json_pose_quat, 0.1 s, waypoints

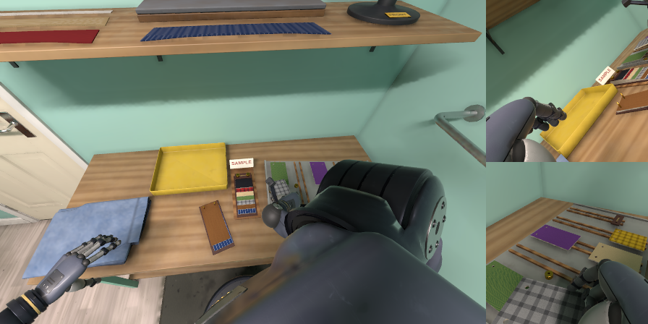R 265 -421 94, 50 -28 -82, -48 -88 0, 51, tips 16 2 125, 15 91 126, 6 45 62, -10 43 56, -22 41 51. L 451 177 191, 18 -46 -87, -30 81 -50, 96, tips 15 12 123, 21 -106 124, 4 -106 125, -13 -107 122, -28 -104 102. Base. Head -42 52. Camera 106 -50 795, 46 -41 -79, -67 -74 0
{"right": {"position": [0.265, -0.421, 0.094], "rotation": [0.077, 0.924, -0.236, 0.291], "gripper": 0.051, "thumb": [0.016, 0.002, 0.125], "index": [0.015, 0.091, 0.126], "middle": [0.006, 0.045, 0.062], "ring": [-0.010, 0.043, 0.056], "little": [-0.022, 0.041, 0.051]}, "left": {"position": [0.451, 0.177, 0.191], "rotation": [0.048, -0.173, 0.951, -0.252], "gripper": 0.096, "thumb": [0.015, 0.012, 0.123], "index": [0.021, -0.106, 0.124], "middle": [0.004, -0.106, 0.125], "ring": [-0.013, -0.107, 0.122], "little": [-0.028, -0.104, 0.102]}, "base": [0.000, 0.000, 0.000], "head": [-0.735, 0.906]}

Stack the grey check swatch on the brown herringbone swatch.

{"right": {"position": [0.324, -0.277, 0.096], "rotation": [0.071, 0.926, -0.227, 0.293], "gripper": 0.036, "thumb": [0.017, 0.029, 0.124], "index": [0.017, 0.065, 0.125], "little": [-0.021, 0.040, 0.052]}, "left": {"position": [0.451, 0.176, 0.190], "rotation": [0.047, -0.170, 0.953, -0.248], "middle": [0.004, -0.105, 0.125], "ring": [-0.012, -0.106, 0.122]}, "head": [-0.723, 0.903]}
